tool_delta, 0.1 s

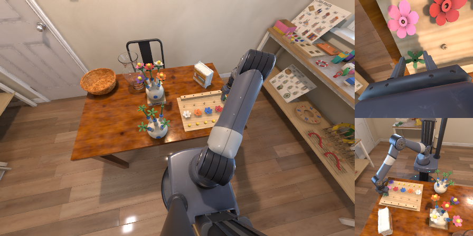R 368 706 589, 1 100 0, -98 1 -19, 47. Base. Head -8 60. Camera 745, 0 86 50, 100 0 0

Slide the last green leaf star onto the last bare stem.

R505526472499502503492
